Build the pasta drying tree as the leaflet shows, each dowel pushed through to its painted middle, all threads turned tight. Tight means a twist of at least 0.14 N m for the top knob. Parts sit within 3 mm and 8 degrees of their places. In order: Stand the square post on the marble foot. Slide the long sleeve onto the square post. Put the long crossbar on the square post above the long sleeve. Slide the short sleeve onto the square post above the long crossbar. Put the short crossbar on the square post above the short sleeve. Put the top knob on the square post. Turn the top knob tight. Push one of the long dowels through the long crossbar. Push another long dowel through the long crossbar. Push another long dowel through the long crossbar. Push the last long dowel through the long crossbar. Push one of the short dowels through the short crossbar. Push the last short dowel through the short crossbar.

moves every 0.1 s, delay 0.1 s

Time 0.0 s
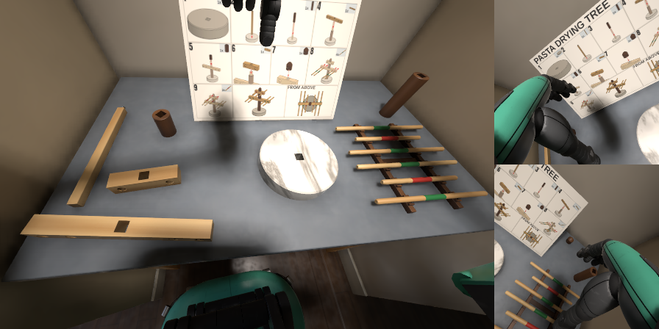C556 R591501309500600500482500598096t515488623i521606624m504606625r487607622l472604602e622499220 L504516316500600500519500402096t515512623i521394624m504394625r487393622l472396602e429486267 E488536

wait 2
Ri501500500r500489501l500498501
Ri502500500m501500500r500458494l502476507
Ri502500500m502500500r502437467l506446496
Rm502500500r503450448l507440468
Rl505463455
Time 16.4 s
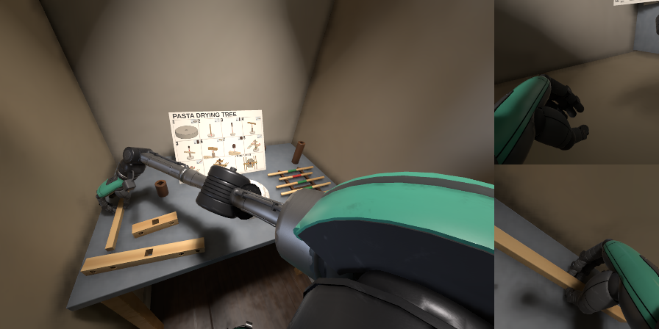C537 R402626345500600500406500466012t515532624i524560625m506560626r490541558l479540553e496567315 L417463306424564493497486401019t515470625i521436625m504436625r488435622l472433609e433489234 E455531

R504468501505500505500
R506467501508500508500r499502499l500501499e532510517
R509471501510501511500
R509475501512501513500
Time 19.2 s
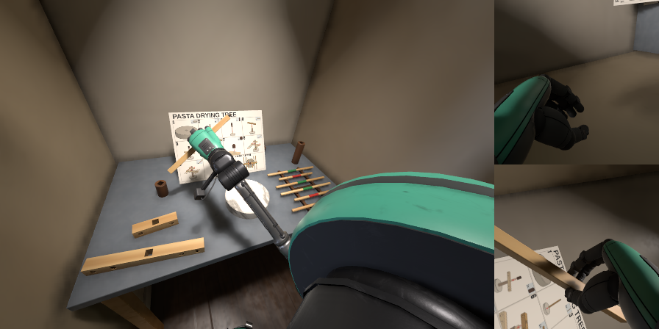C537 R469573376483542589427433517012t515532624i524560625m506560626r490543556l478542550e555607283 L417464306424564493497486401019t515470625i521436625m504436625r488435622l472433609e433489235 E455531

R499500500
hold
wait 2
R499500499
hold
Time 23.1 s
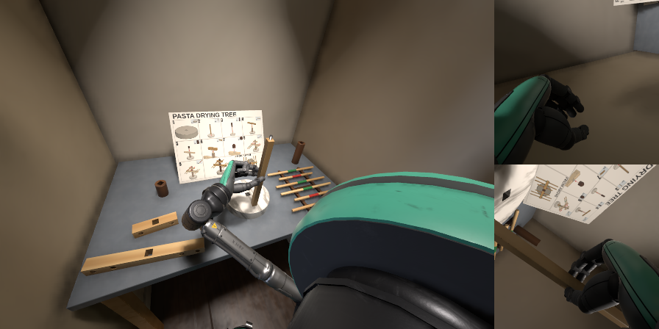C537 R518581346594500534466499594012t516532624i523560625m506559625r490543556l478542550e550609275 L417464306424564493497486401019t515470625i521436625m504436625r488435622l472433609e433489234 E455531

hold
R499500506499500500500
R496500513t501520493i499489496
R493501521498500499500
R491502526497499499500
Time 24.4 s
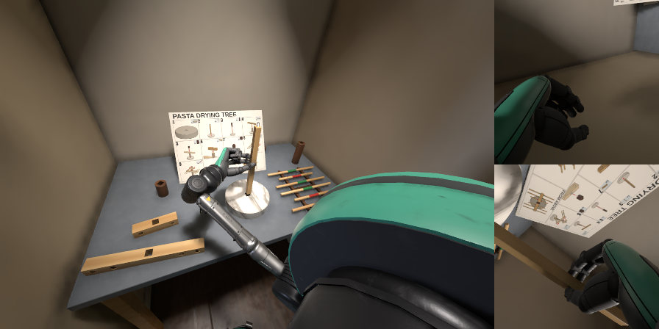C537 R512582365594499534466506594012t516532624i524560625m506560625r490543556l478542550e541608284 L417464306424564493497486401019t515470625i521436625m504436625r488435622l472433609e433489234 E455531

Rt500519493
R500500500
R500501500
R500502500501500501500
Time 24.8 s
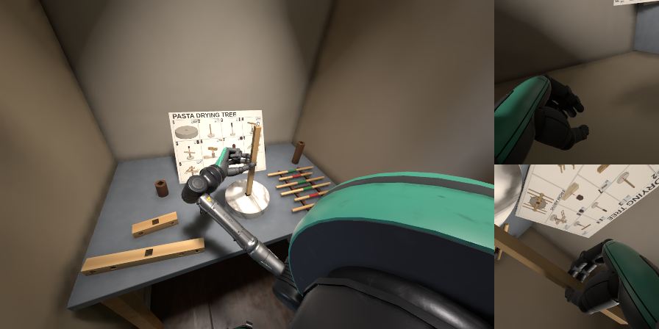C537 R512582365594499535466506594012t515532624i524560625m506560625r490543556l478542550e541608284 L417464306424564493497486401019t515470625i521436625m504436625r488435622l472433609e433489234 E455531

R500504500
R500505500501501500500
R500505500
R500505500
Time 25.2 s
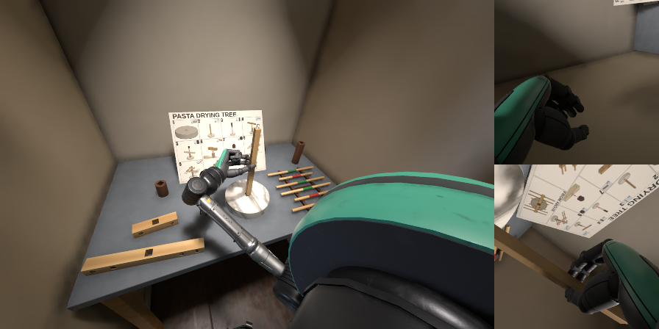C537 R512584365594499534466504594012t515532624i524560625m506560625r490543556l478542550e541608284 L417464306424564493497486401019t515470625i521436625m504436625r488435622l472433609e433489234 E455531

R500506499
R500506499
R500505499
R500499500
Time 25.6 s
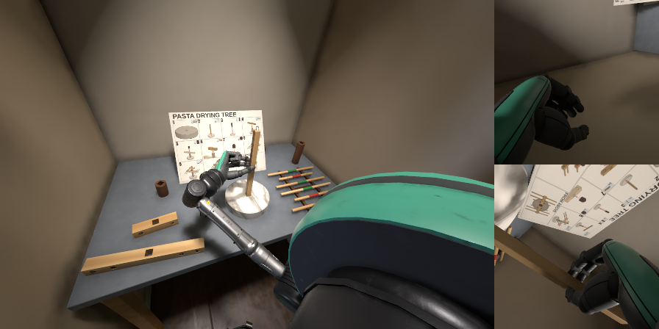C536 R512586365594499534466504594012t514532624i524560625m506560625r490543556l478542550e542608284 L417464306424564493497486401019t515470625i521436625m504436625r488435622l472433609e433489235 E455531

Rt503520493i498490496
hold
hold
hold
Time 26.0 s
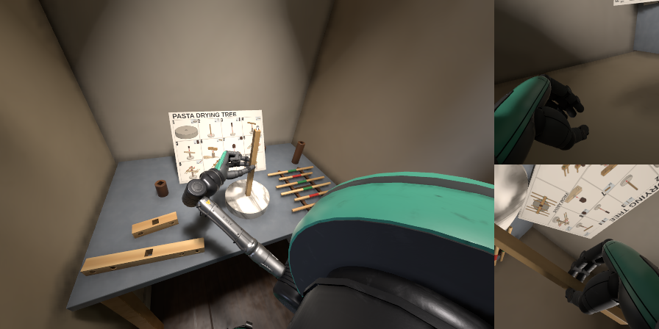C537 R512585365594499534466505594012t514532624i523560625m506560625r490543556l478542550e541608283 L417464306424564493497486401019t515470625i521436625m504436625r488435622l472433609e433489234 E455531

hold
hold
R500502500501500500500
R500503499
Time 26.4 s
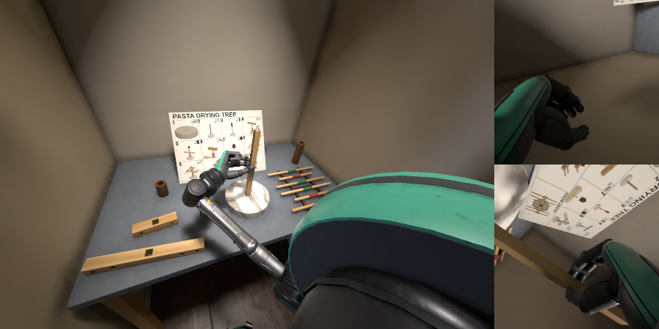C537 R512585365594499534466504594012t514532624i523560625m506559625r490543556l478542550e541608283 L417464306424564493497486401019t515470625i521436625m504436625r488435622l472433609e433489234 E455531

R500504499501499501500
R500499500500500500500t504520494m500491495
hold
hold
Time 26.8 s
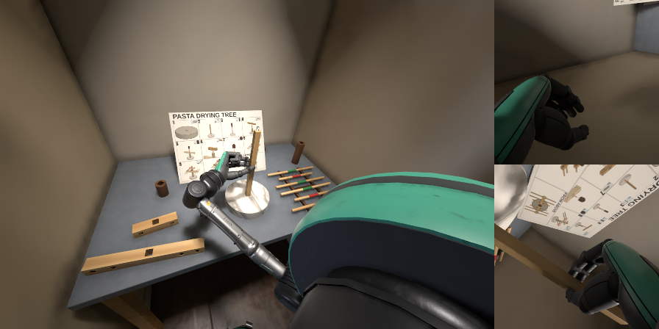C537 R512585365594499534466503594013t515532624i523560625m506559625r490543556l478542550e541608284 L417464306424564493497486401019t515470625i521436625m504436625r488435622l472433609e433489235 E455531

hold
hold
hold
hold
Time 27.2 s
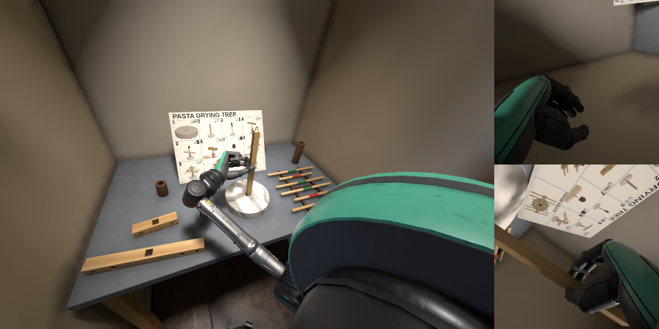C537 R512585365594499534466504594013t515532624i523560625m507559625r490543556l478542550e541608284 L417464306424564493497486401019t515470625i521436625m504436625r488435622l472433609e433489235 E455531

R500501500500499501500
R500502500
R500503500
hold
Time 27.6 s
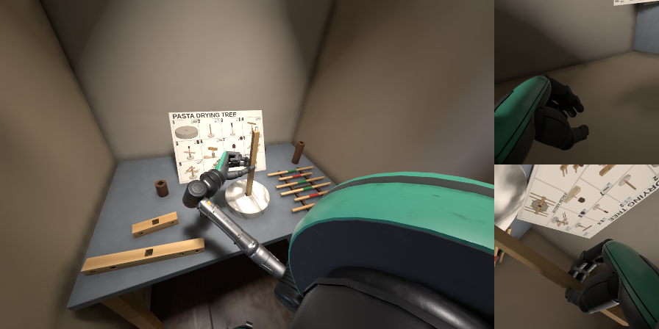C536 R512586365594499534466503594013t514532624i523560625m507559625r490543556l478542550e542608283 L417464306424564493497486401019t515470625i521436625m504436625r488435622l472433609e433489235 E455531

Rt505521493i499491497
hold
R501501500
R501500501
hold
R501500500
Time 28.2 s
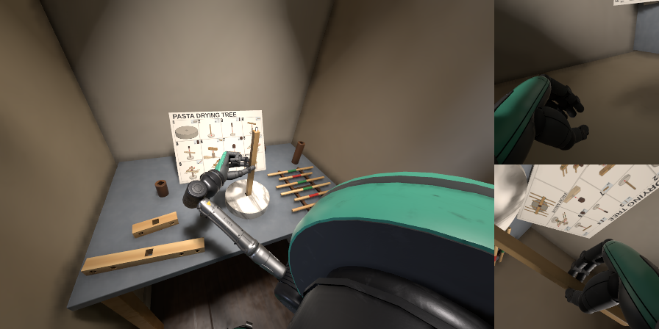C537 R512585365594499535466503594013t515532624i523560625m507559625r490543556l478542550e542608283 L417464306424564493497486401019t515470625i521436625m504436625r488435622l472433609e433489235 E455531

R500500498
hold
R498499500
hold
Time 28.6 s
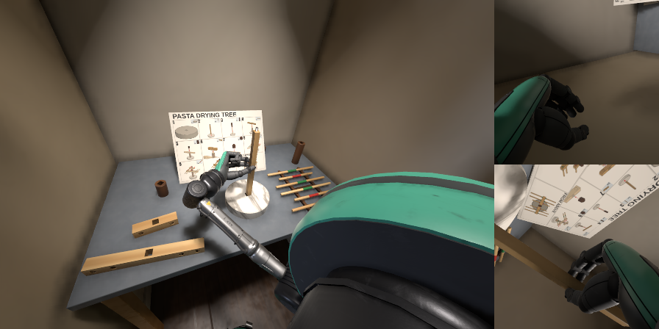C537 R512585365594499535466503594013t515532624i523560625m507559625r490543556l478542550e542608283 L417464306424564493497486401019t515470625i521436625m504436625r488435622l472433609e433489235 E455531

R499501500
hold
R501503499
hold
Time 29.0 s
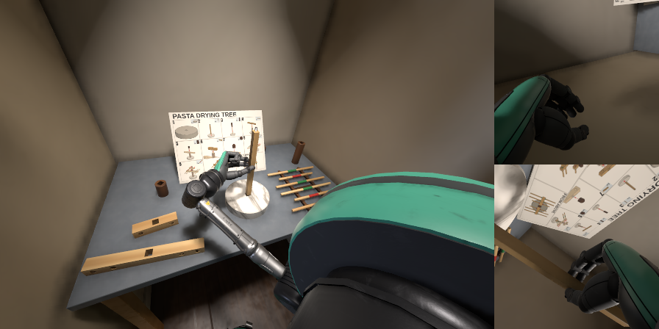C537 R512585365594499534466503594013t515532624i524560625m507559625r490543556l478542550e542608283 L417464306424564493497486401019t515470625i521436625m504436625r488435622l472433609e433489235 E455531

R500502500
R500502501
R500501502m499492497
R500500503
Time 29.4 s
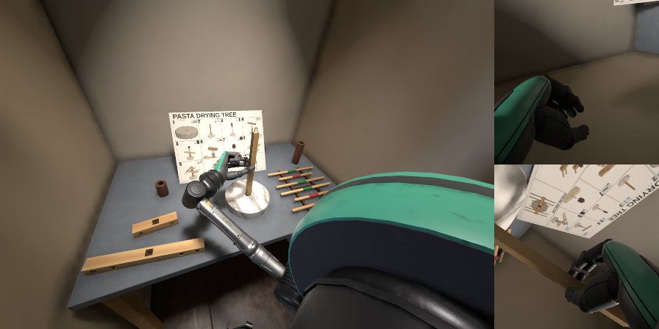C537 R512586365594499534466503594013t515532624i523560625m507559625r490543556l478542550e542608283 L417464306424564493497486401019t515470625i521436625m504436625r488435622l472433609e433489235 E455531

R501500502
R502499501
hold
R500501500
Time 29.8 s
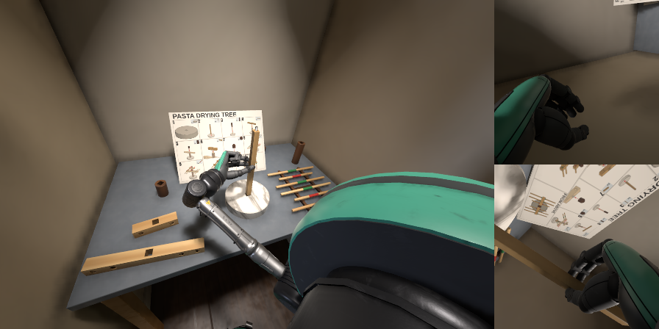C537 R512585365594499534466503594013t515532624i523560625m506560625r490543556l478542550e542608283 L417464306424564493497486401019t515470625i521436625m504436625r488435622l472433609e433489234 E455531

hold
R499502500
R500502500
hold
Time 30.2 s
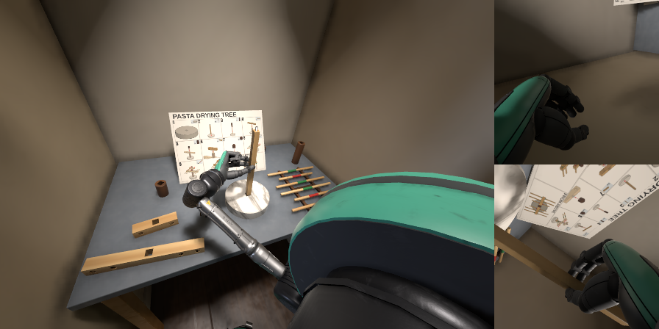C536 R512586365594499534466503594013t514532624i523560625m506560625r490543556l478542550e542608284 L417464306424564493497486401019t515470625i521436625m504436625r488435622l472433609e433489235 E455531

hold
R502500501
Rt506521493
R502500500
R501499498
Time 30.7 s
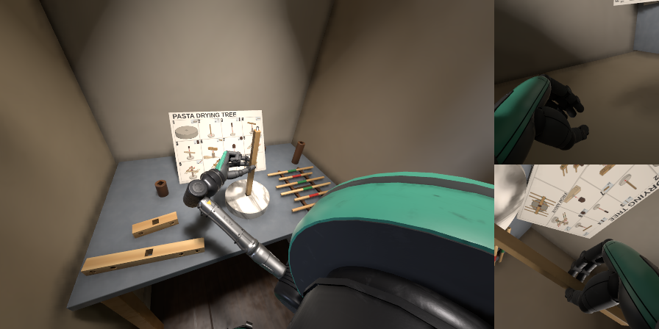C537 R512585365594499535466503594013t515532624i523560625m506560625r490543556l478542550e542608283 L417464306424564493497486401019t515470625i521436625m504436625r488435622l472433609e433489235 E455531

R501500498
R500501499
R500502501
hold
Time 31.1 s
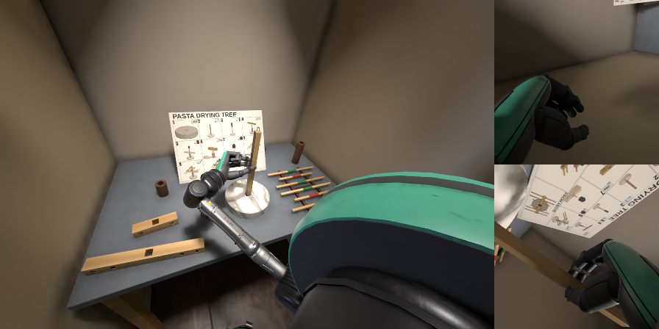C537 R512585365594499535466503594013t515532624i524560625m506560625r490543556l478542550e542608283 L417464306424564493497486401019t515470625i521436625m504436625r488435622l472433609e433489235 E455531

hold
R500501500
R500500498
hold
R500499499
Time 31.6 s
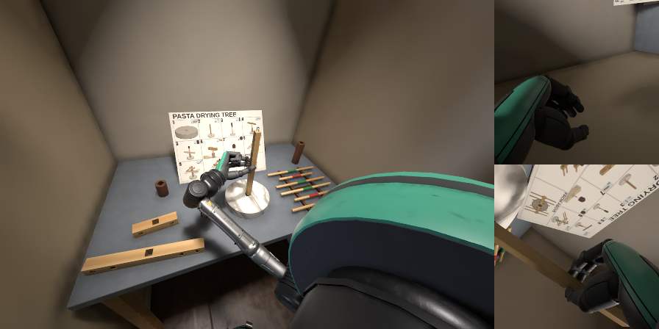C537 R512585364594499535466503594013t515532624i524560625m506560625r490543556l478542550e542608283 L417464306424564493497486401019t515470625i521436625m504436625r488435622l472433609e433489235 E455531

R499499500
R499500499
R499501499
hold
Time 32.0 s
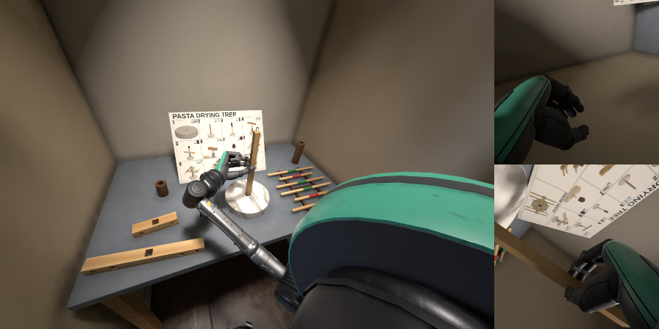C537 R512585364594499534466503594013t516532624i524560625m506560625r490543556l478542550e542608283 L417464306424564493497486401019t515470625i521436625m504436625r488435622l472433609e433489234 E455531

R500502500
hold
R501502501
hold
R500501501
R499500500
hold
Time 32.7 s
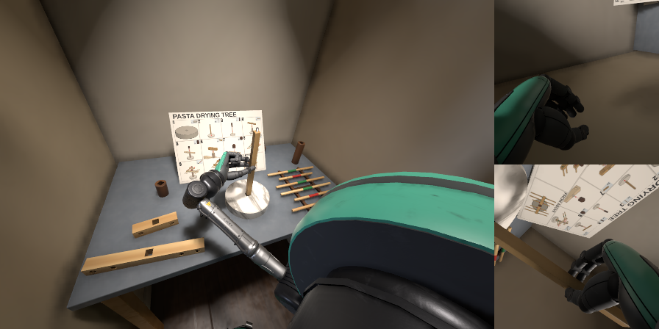C537 R512585365594499534466503594013t515532624i524560625m506560625r490543556l478542550e542608283 L417464306424564493497486401019t515470625i521436625m504436625r488435622l472433609e433489235 E455531

R498500500
R498499501
R499500501
R501501500
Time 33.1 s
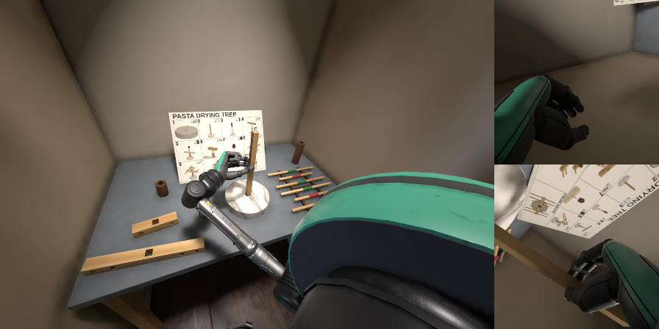C537 R511585365594499534466503594013t516532624i524560625m506560625r490543556l478542550e541608283 L417464306424564493497486401019t515470625i521436625m504436625r488435622l472433609e433489234 E455531

R501502499
R500502500
R499502501
R500502501
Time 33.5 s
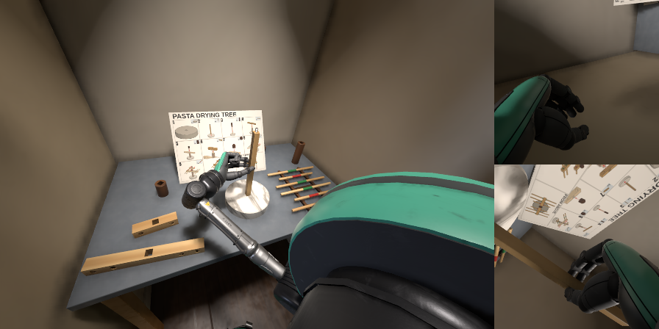C537 R511586365594499534466503594013t516532624i524560625m506560625r490543556l478542550e541608283 L417464306424564493497486401019t515470625i521436625m504436625r488435622l472433609e433489234 E455531

R500502500
R500503499499500499500
R500503499t503521493
R500503500
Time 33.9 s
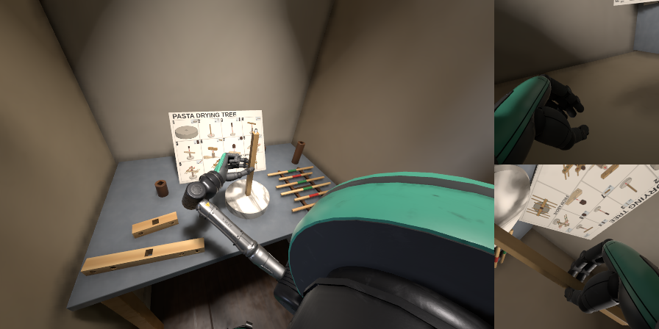C537 R511587365594499534466505594013t516532624i524560625m506560625r490543556l478542550e542608282 L417464306424564493497486401019t515470625i521436625m504436625r488435622l472433609e433489234 E455531

R500502500
R500502500499500500500
R500503500
R500503500
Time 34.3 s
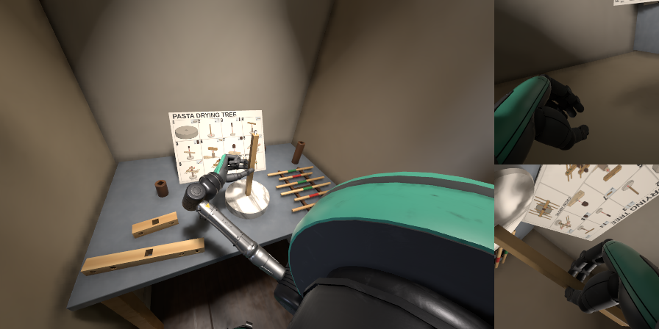C537 R511589365594499534466505594013t515532624i524561625m506560625r490543556l478542550e542608282 L417464306424564493497486401019t515470625i521436625m504436625r488435622l472433609e433489234 E455531

R500503500
R500503499
R500503499
R500503500
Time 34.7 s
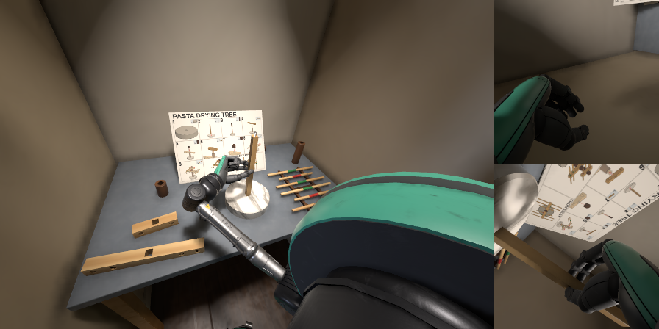C537 R511590365594499534466506594013t515533624i524561625m506560625r490543556l478542550e542608282 L417464306424564493497486401019t515470625i521436625m504436625r488435622l472433609e433489234 E455531

R500503500
hold
R500502499
R500503500
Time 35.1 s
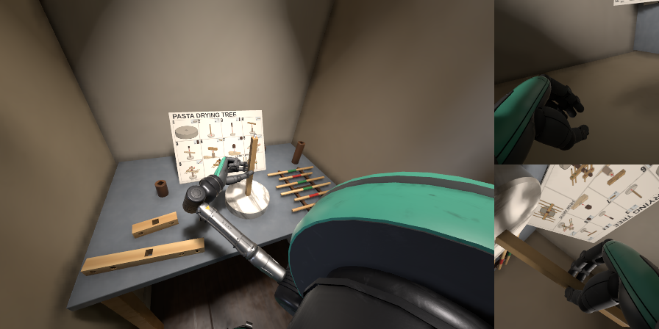C537 R511591365594499534466506594012t515533624i524561625m506560625r490543556l478542550e542608282 L417464306424564493497486401019t515470625i521436625m504436625r488435622l472433609e433489234 E455531

R500503500
R500503500
R500503499
R500503499
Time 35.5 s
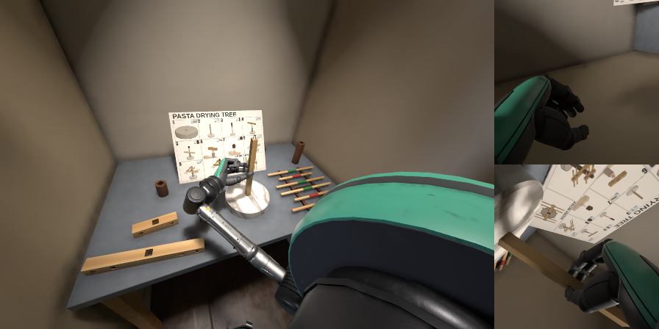C537 R511593365594499534466506594012t515533624i524561625m506560625r490543556l478542550e542608281 L417464306424564493497486401019t515470625i521436625m504436625r488435622l472433609e433489234 E455531

R500502500
R500503500
R500504500
R500504500500500499500
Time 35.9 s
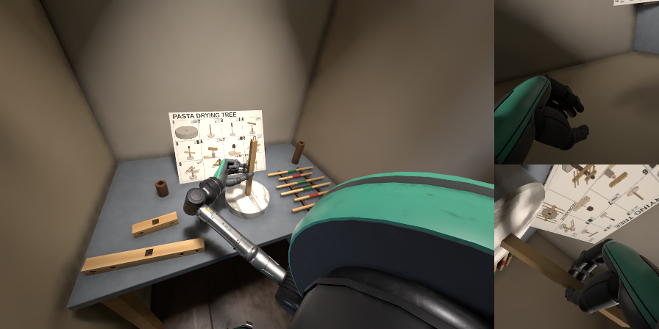C536 R511593365594499534466505594013t515532624i523561625m506560625r490543556l478542550e542608281 L417464306424564493497486401019t515470625i521436625m504436625r488435622l472433609e433489235 E455531

R500504500
hold
R500503500500500500500
hold
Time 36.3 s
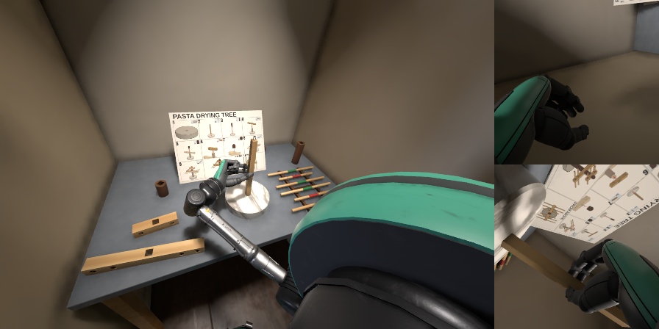C536 R511593365594498534466505594013t514532624i523561625m506560625r490543556l478542550e543608281 L417464306424564493497486401019t515470625i521436625m504436625r488435622l472433609e433489235 E455531

R500502500500500500500
R500500501
hold
hold
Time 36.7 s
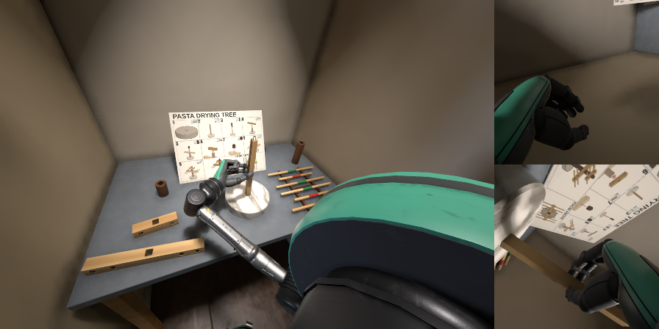C537 R511593365594498534466504594013t514532624i523561625m506560625r490543556l478542550e543608281 L417464306424564493497486401019t515470625i521436625m504436625r488435622l472433609e433489235 E455531

hold
Rt505521492m500492497
hold
R500500500e503499504
Re504498506
R500500500
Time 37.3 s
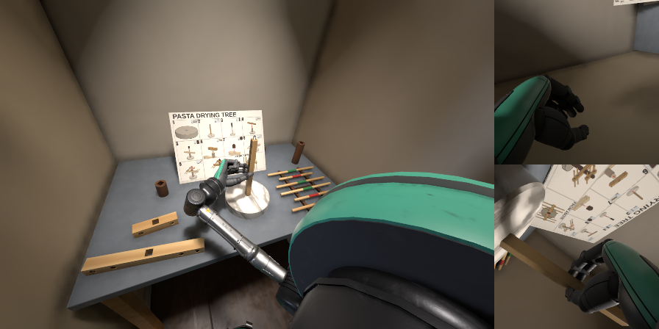C537 R511593365594498535466504594012t515533624i524561625m506560626r490543556l478542550e543608283 L417464306424564493497486401019t515470625i521436625m504436625r488435622l472433609e433489235 E455531

Rt502511497i499495498m500496498
Rt499500500i499500500m500499500
Rt500499500i500501500m500501500
Rt500499500i500501500m500502500
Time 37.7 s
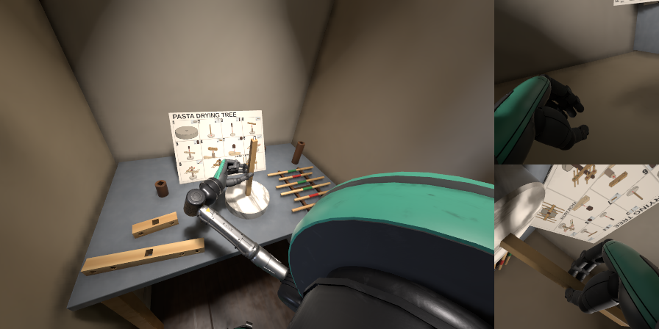C537 R511593365594498534466505594016t514531625i523562625m507561626r490543556l478542550e544608283 L417464306424564493497486401019t515470625i521436625m504436625r488435622l472433609e433489235 E455531

R500499500t501499500i500502500m500502500
Rt501498500i500503500m500503500
Rt500493500i500507500m500507500r500499504l500499503
Rt500494500i500505500
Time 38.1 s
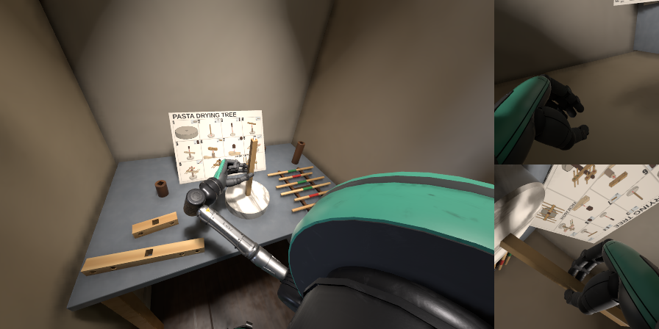C537 R511593365594498534466505594023t515528625i523566625m507565626r490543557l478541551e544608283 L417464306424564493497486401019t515470625i521436625m504436625r488435622l472433609e433489234 E455531

Rr500498507l501498506
Rt500499500i500501500l501499503
Rr500501503
Rr500500502l500500502
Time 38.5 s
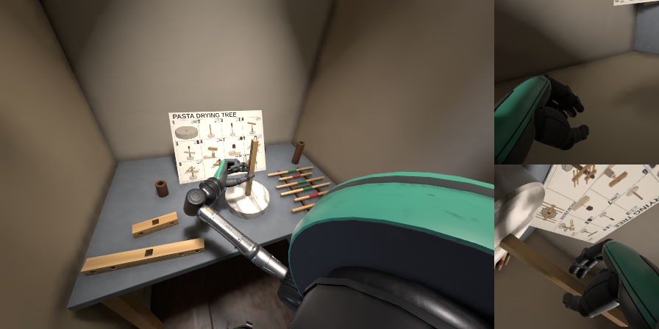C537 R511593365594498534466505594030t515524625i523569625m507569626r490541563l478540556e543608283 L417464306424564493497486401019t515470625i521436625m504436625r488435622l472433609e433489234 E455531

Rr500500502
Rr500499503
Rr500499501l500500502
Rr500499501
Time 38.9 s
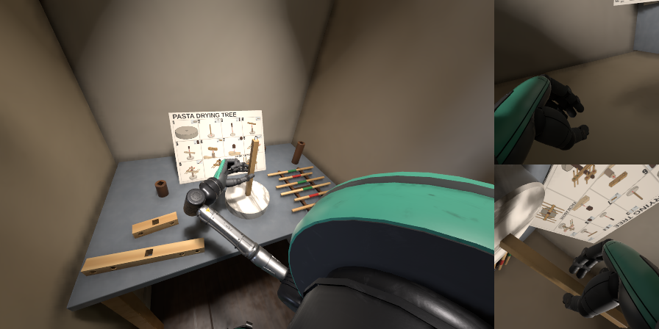C537 R511593365594498534466505594030t515524625i523569625m507569626r490540566l478540558e544608283 L417464306424564493497486401019t515470625i521436625m504436625r488435622l472433609e433489234 E455531

Rl501500501
hold
hold
hold
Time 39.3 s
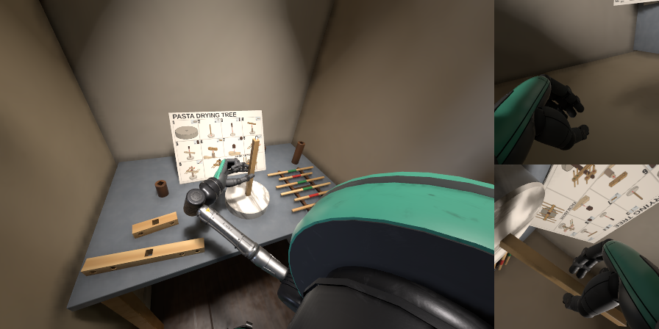C537 R511593365594498534466505594030t515524625i523569625m507569626r490540566l479540559e544608283 L417464306424564493497486401019t515470625i521436625m504436625r488435622l472433609e433489234 E455531

R501500500
hold
hold
hold
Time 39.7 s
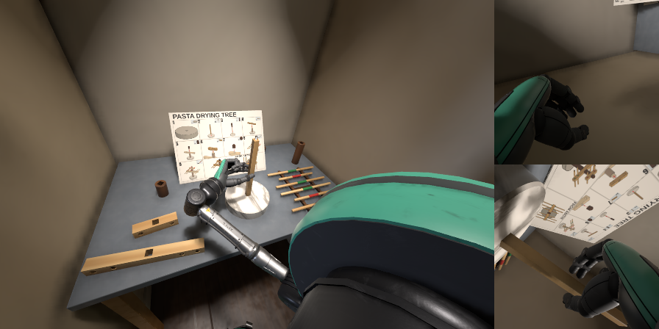C537 R511593365594498534466505594030t515524625i523569625m507569626r490540566l479540559e544608283 L417464306424564493497486401019t515470625i521436625m504436625r488435622l472433609e433489234 E455531

hold
hold
hold
hold
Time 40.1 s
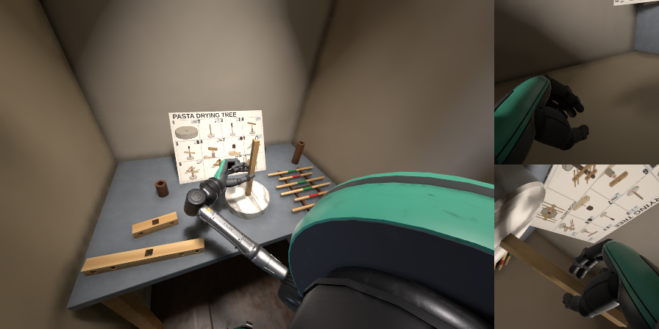C537 R511593365594498534466505594030t515524625i523569625m507569626r490540566l479540559e544608283 L417464306424564493497486401019t515470625i521436625m504436625r488435622l472433609e433489234 E455531

hold
hold
hold
hold
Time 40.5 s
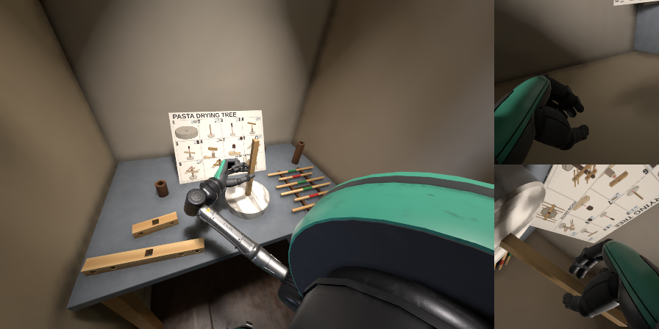C537 R511593365594498534466505594030t515524625i523569625m507569626r490540566l479540559e544608283 L417464306424564493497486401019t515470625i521436625m504436625r488435622l472433609e433489234 E455531

hold
hold
hold
hold
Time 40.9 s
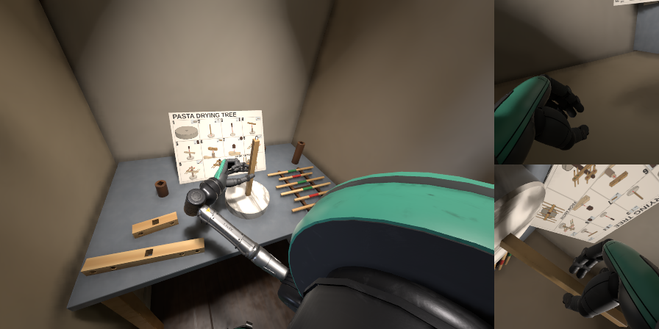C537 R511593365594498534466505594030t515524625i523569625m507569626r490540566l479540559e544608283 L417464306424564493497486401019t515470625i521436625m504436625r488435622l472433609e433489234 E455531

hold
hold
hold
R495499498
R489497495
